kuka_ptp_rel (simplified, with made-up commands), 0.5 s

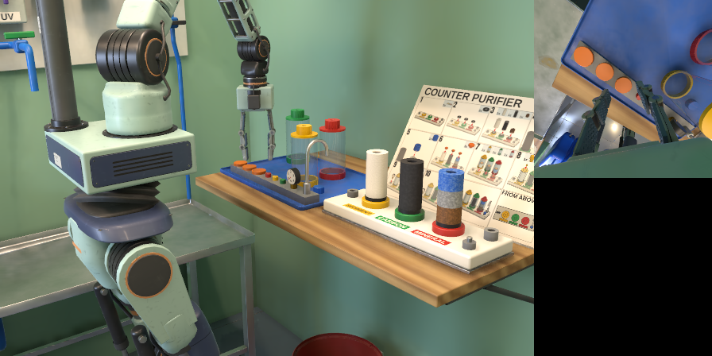R joints -33 38 -8 111 9 32 -31, 438 204 83, 0 -1 -100, 78 -63 0, 55. Torso joints 429. Base. Camera -385 -1095 479, 52 80 -29, 83 -56 -3

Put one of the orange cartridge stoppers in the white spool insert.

PTP_REL {A1 0.88, A2 3.96, A3 1.03, A4 -0.24, A5 0.45, A6 -3.78, A7 -0.44}
